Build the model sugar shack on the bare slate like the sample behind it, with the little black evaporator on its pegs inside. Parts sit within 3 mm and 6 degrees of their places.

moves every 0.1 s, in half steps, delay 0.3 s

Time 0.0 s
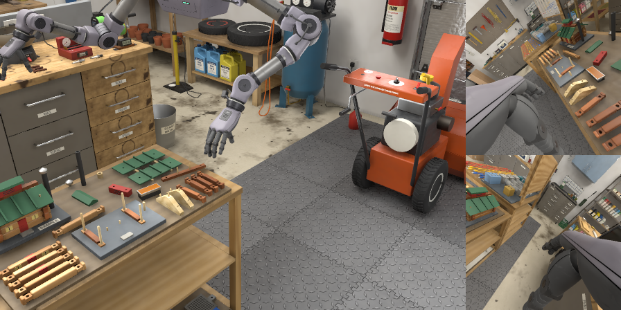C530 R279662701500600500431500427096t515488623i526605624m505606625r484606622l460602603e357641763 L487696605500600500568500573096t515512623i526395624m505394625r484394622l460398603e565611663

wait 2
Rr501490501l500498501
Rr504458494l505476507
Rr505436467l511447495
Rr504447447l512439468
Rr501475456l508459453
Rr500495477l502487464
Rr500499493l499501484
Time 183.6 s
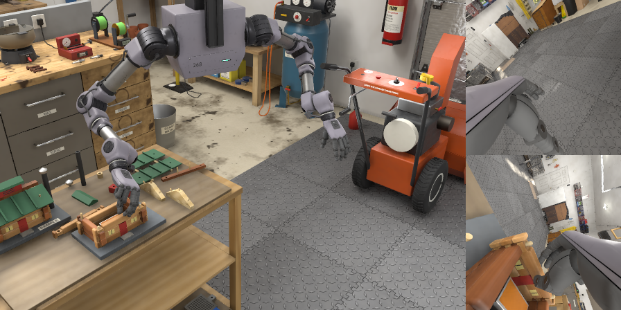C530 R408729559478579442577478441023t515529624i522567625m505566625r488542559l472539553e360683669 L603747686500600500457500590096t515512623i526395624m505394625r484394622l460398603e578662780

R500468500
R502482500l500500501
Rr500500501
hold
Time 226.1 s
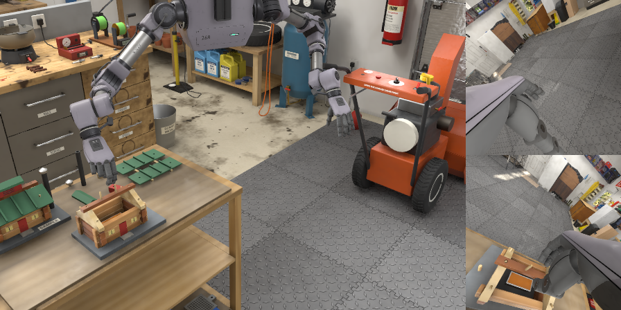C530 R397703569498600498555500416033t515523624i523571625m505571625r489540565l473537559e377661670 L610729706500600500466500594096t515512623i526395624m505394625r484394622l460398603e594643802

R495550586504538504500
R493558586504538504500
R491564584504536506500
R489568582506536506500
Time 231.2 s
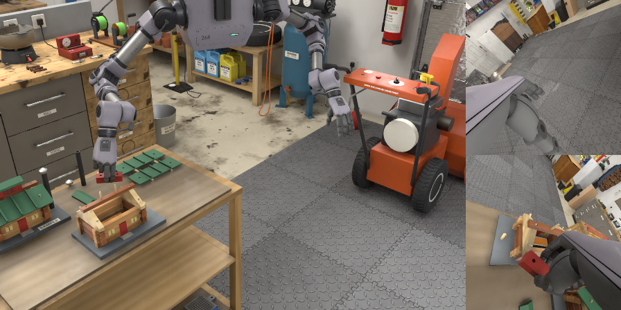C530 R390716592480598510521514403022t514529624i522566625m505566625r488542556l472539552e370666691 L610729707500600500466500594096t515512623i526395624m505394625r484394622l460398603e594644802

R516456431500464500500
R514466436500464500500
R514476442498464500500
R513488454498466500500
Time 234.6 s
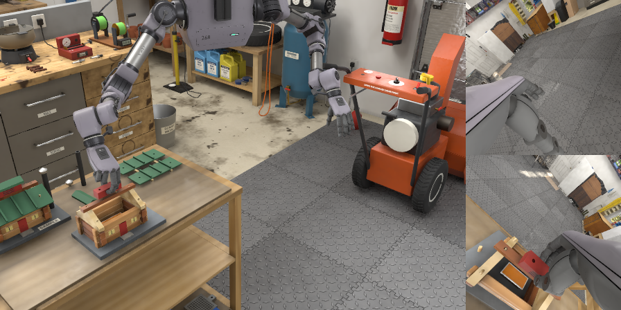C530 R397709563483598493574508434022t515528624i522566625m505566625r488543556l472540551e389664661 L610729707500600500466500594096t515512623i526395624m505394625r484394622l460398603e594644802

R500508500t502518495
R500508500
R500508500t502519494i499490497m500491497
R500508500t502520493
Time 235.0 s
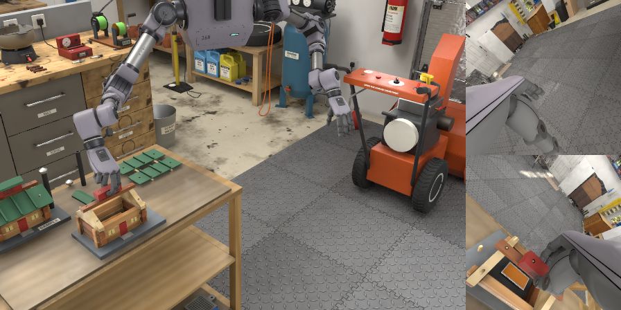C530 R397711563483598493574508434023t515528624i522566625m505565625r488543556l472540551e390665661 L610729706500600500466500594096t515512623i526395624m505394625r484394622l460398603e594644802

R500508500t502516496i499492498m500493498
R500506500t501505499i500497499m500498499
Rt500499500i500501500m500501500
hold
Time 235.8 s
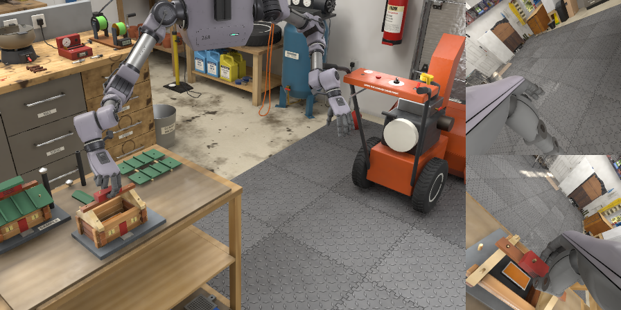C530 R397713563483598493574508434026t515526624i522567625m505567625r488543556l472540551e390665661 L610729706500600500466500594096t515512623i526395624m505394625r484394622l460398603e594644802

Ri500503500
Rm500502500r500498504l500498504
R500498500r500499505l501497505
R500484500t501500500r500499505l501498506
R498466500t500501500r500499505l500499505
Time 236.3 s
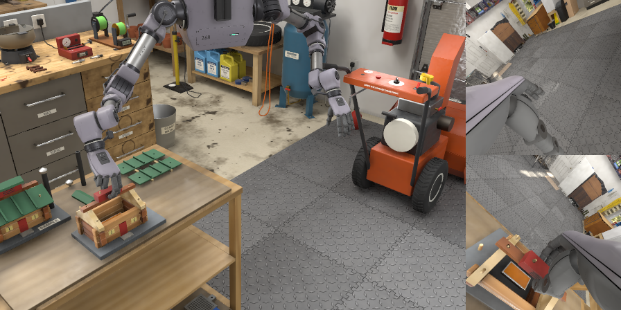C530 R397713563483598493574508434034t515522625i523571625m505571625r488543556l472540551e391665661 L610729706500600500466500594096t515512623i526395624m505394625r484394622l460398603e594644802

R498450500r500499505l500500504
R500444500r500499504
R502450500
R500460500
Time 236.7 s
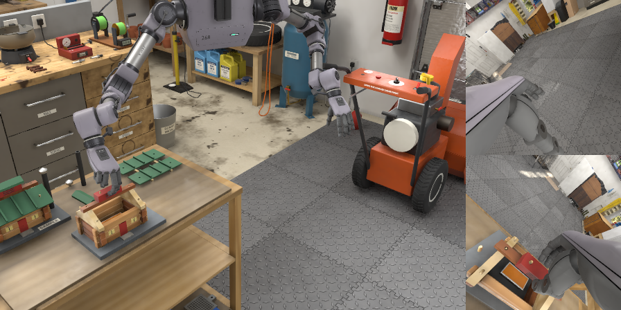C530 R397708563483598493574508434034t515522625i523571625m505571625r489541563l473538558e389665661 L610729707500600500466500594096t515512623i526395624m505394625r484394622l460398603e594644802

R498478500
hold
hold
hold
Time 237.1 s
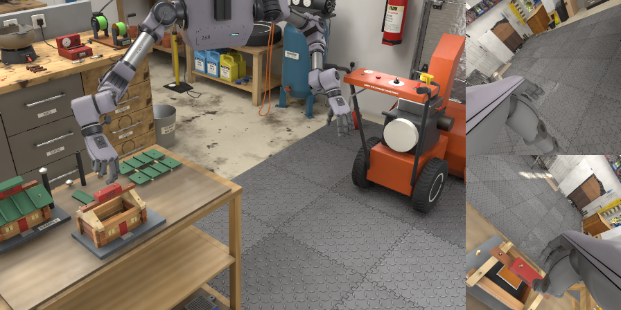C530 R397699563483598493574508434034t515522625i523571625m505571625r489540566l473538559e386662660 L610729706500600500466500594096t515512623i526395624m505394625r484394622l460398603e594644802

B500503496
B501511482
B501522464
B502533448
B502540439
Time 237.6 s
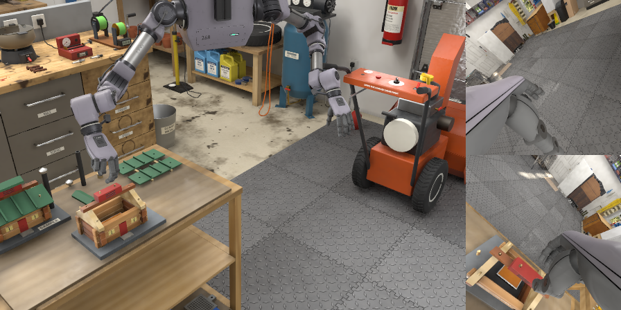C530 R396698563483598493574508433034t515522625i523571625m505571625r489540566l473538559e386661661 L610729706500600500466500594096t515512623i526395624m505394625r484394622l460398603e595644801

B503541436
B502537442
R498498498 B502530452
B501520469
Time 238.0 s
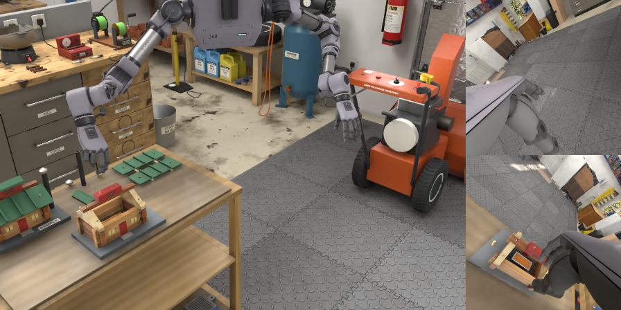C530 R385698580482598496564508424034t515522625i523571625m505571625r489540566l473538559e388661678 L616729692500600500479500598096t515512623i526395624m505394625r484394622l460398603e614644788

B500508487
hold
hold
hold
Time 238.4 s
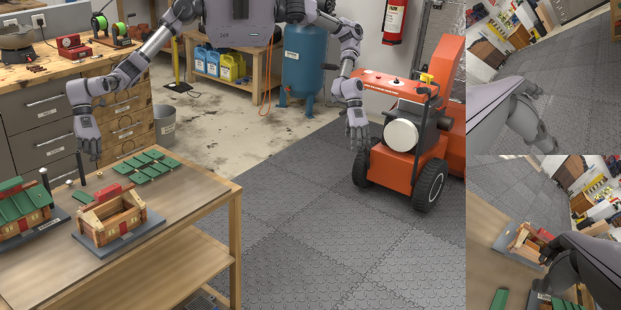C530 R377698598482598498553508416034t515522625i523571625m505571625r489540566l473538559e393661695 L621729677500600500493500600096t515512623i526395624m505394625r484394622l460398603e632644772

hold
hold
hold
R490506514500494498500t500503500i500499500m500498500
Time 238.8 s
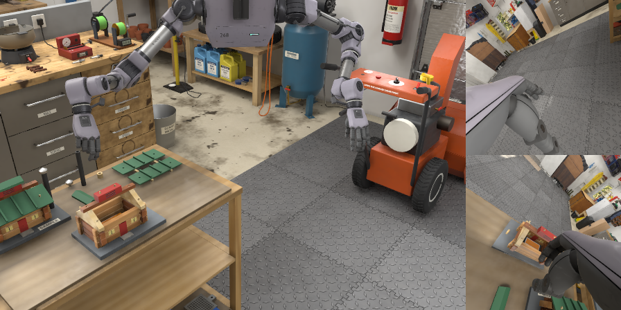C530 R375698599482598498553508415034t515522625i523571625m505571625r489540566l473538559e393661695 L620729676500600500494500600096t515512623i526395624m505394625r484394622l460398603e632644772

R479514531500488494500t500502500i500501500m500499500
R460520553502482492500t501508499i500497500m500496499r500500499l500500499
R446520568502476490500t500501500i500500501m500499500r500500501l500500501
R440516576504472488500t500501500l500500501
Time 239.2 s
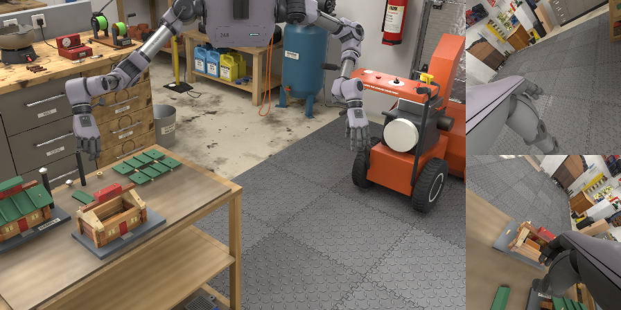C530 R376698599482598498553508416034t515522625i523571625m505571625r489540566l473538559e392661696 L621729676500600500493500600096t515512623i526395624m505394625r484394622l460398603e632644772

R438512578504472488500t500498500i500498500m500500501l500500501
R442512578504472488500
R446514578504472488500t500499500
R454518567504478490500
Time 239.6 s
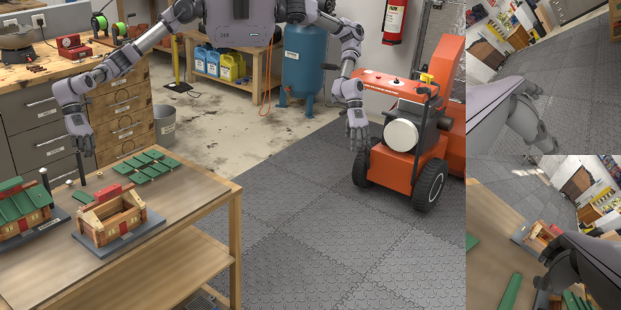C530 R365703613489599497568505426028t515527624i523571626m505569625r489540566l473538560e381653706 L621729676500600500494500600096t515512623i526395624m505394625r484394622l460398603e633643772

R464522553504482494500
R479524535504488496500
R489524520
R494518510
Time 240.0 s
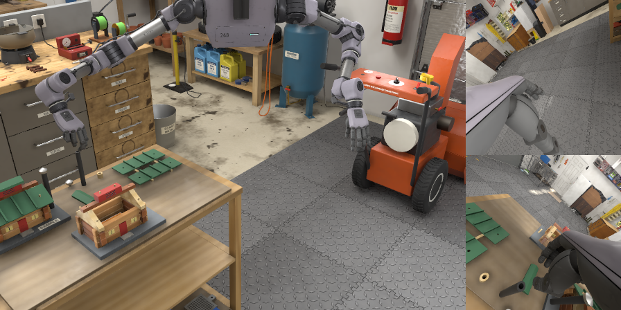C530 R354706629498600498581500441028t515526624i522568625m505568626r489540567l473538560e375645709 L621729676500600500494500600096t515512623i526395624m505394625r484394622l460398603e632643772

R498508502502500500500
R500502500
hold
hold
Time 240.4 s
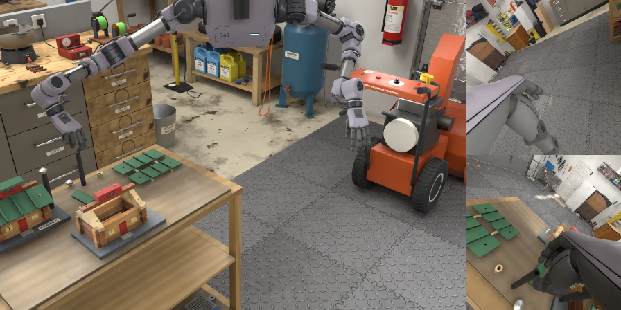C530 R351711635500600499584500445028t515525624i522568625m505568626r489540567l473538560e376646708 L621729676500600500494500600096t515512623i526395624m505394625r484394622l460398603e632644772

hold
R502510498
R504520498
R504526498
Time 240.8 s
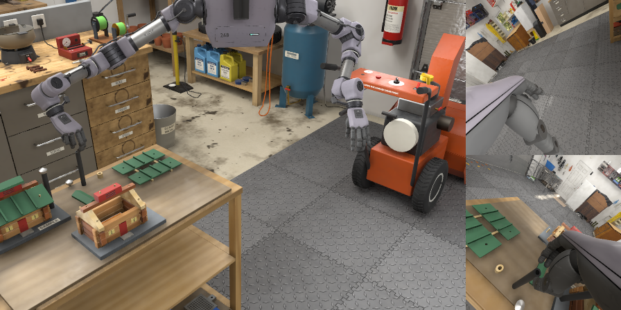C530 R351711635500600500584500445028t515525624i522568625m505568626r489540567l473538560e377646707 L621729676500600500493500600096t515512623i526395624m505394625r484394622l460398603e632644772

R500526500
R500522500
R500518500
hold
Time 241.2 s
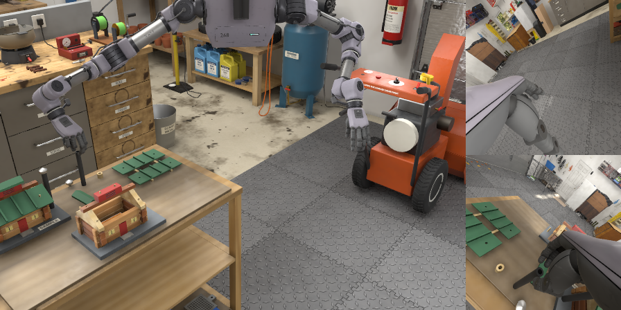C530 R351714634500600500584500445028t515525624i522568625m505568626r489540567l473538560e378648705 L621729676500600500494500600096t515512623i526395624m505394625r484394622l460398603e632644772

R500504500
hold
Rt500503500i500497500m500496499
Rt500506500i499493500m500494499
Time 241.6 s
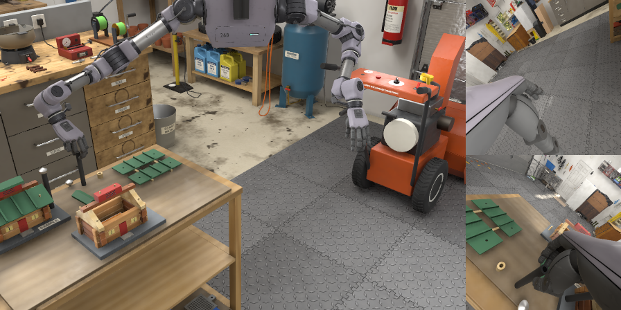C530 R351718634500600500584500445028t515525624i522568625m505568626r489540567l473538560e380650703 L621729676500600500494500600096t515512623i526395624m505394625r484394622l460398603e632644772

Rt500510500i499491500m500494500
Rt500504500i500495500m500495500
Rt500504500i500496500m500496500
Rt501505498i500496499m500497499r500500499l500500499
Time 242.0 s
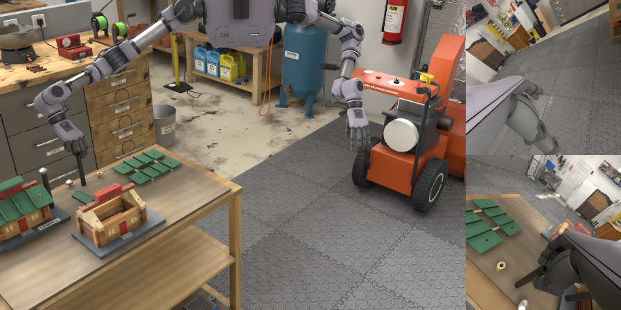C530 R351718634500600500584500445023t515528624i522565625m505565625r489540567l473538560e380650703 L621729676500600500493500600096t515512623i526395624m505394625r484394622l460398603e632644772

Rt502517494i499491497m500493497r500500497l500500497
Rt502518493i499491496
R500490500t502523491i499487495m500491495r500500497
R500474500t502524490i499486495m500490495r500500497l500500498
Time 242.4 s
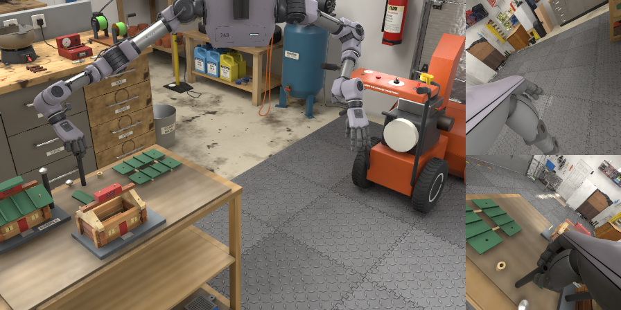C530 R351718634500600500584500445013t515532624i522560626m505560625r489540566l473538560e380650703 L621729676500600500494500600096t515512623i526395624m505394625r484394622l460398603e632644772

R500462498i499485494l500500498
R502460498m500489495r500500497l500500498
R512464490t503527488i499483494m500487494r500500497l500500498
R525474477t504531485i499482492m500486492l500500498
